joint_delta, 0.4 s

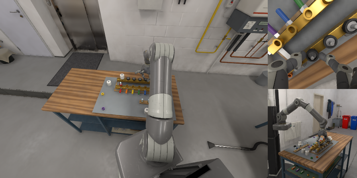R joints 28 52 5 76 -21 61 -57, 664 -277 102, 0 0 -100, 94 33 0, 33, tips 0 -29 176, 30 124 157, 0 27 178, -30 125 156. Torso joints 837. Base. Head -22 51. Camera 10 127 861, 59 -24 -77, -38 -92 0

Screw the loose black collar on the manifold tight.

R426502382497615504940482t500510496i500489509m500486495r500489509 B500500500
